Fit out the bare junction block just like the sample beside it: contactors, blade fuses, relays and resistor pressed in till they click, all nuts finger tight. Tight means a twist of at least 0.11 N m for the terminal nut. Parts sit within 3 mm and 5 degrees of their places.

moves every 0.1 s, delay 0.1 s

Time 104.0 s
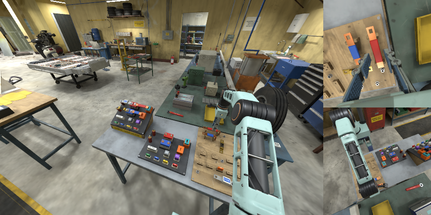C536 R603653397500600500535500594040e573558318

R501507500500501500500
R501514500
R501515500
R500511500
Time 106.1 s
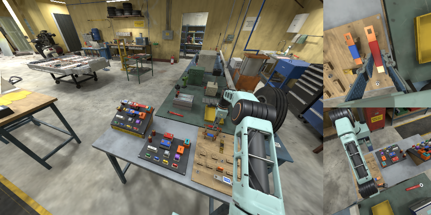C536 R603650397500600501536499593022e573557317

R498447499
R493449498
R485452495
R473460491
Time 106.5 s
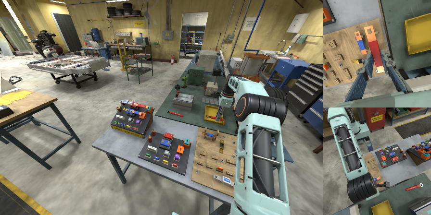C536 R602627396500600501536499593022e571550314

R462469487
R455483485
R452493484
R451498484e474475482
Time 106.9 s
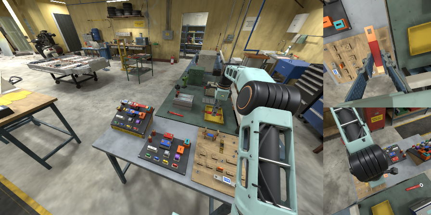C536 R584614390501600501536499593022e560533304

R450499483
R450499483
R451500484
R451503484
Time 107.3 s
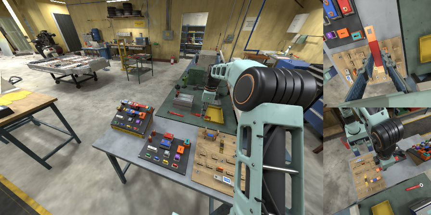C536 R562613383501600501536499593022e550524296

R452508484
R456519485
R462529488
R472540491
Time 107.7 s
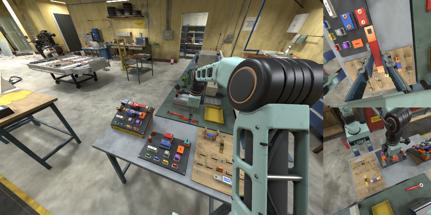C536 R542619377501600501536499593022e544522293

R481546493
R489547496
R494541498
R497530499
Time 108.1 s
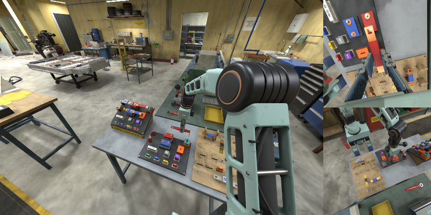C536 R535637374500600500536500593022e542525297

R499519499
R500510500
R500505500
hold
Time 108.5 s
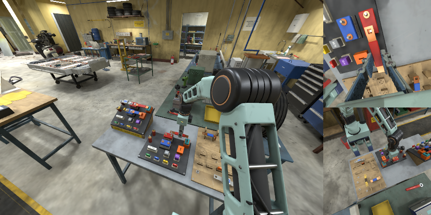C536 R534647374500600501536500593022e541528301

R500500500
hold
hold
R500501499
R500503499499500499500
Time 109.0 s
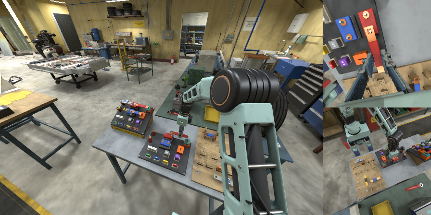C536 R534647374500600501536500593022e541528301

R500503500
R500503500
R501505500
R500508500
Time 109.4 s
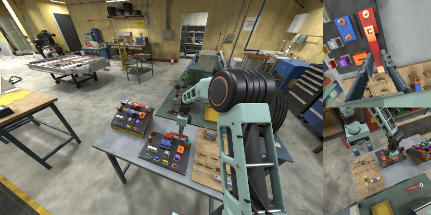C536 R534649374501600500536500593022e541529302

R500509500
R500508500
R500507500
R500507500
